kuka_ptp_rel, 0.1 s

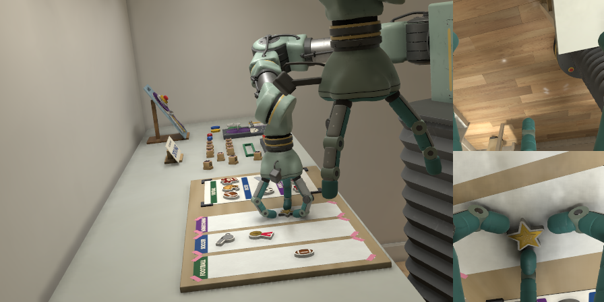R joints 91 44 -111 115 -123 85 -71, 436 -208 832, 0 0 -100, 47 -88 0, 43, tips 0 -29 132, 25 15 132, -25 15 132. L joints 111 44 -100 89 -114 117 -85, 530 275 1057, 0 0 -100, 0 -100 0, 142, tips 0 82 147, 71 -41 147, -71 -41 147. Torso joints 340. Base. Camera 893 867 1251, -29 -93 -22, -94 32 -11

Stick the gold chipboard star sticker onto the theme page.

R: GRIP(32.7)
